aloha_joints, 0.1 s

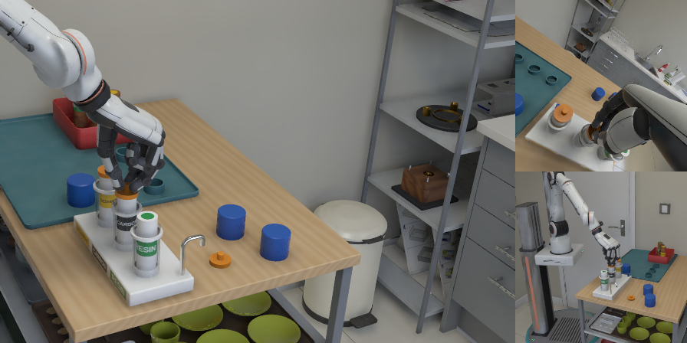R joints 39 0 130 30 24 -56, 480 -250 176, -4 4 -100, 94 -32 -5, 4, tips 21 53 176, 34 78 178, 8 78 177, -14 60 81, -31 59 74. Torso joints 556. Base. Camera -385 -1318 915, 67 58 -46, 68 -73 8
[0.675, 0.006, 2.273, 0.527, 0.419, -0.981, 0.03, 0.021, 0.053, 0.176, 0.034, 0.078, 0.178, 0.008, 0.078, 0.177, -0.014, 0.060, 0.081, -0.031, 0.059, 0.074, 0.556, 0.000, 0.000, 0.000]

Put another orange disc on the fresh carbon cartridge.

[0.682, -0.010, 2.315, 0.699, 0.362, -1.132, 0.00, 0.022, 0.058, 0.175, 0.033, 0.075, 0.177, 0.008, 0.077, 0.177, -0.015, 0.061, 0.081, -0.030, 0.059, 0.074, 0.556, 0.000, 0.000, 0.000]
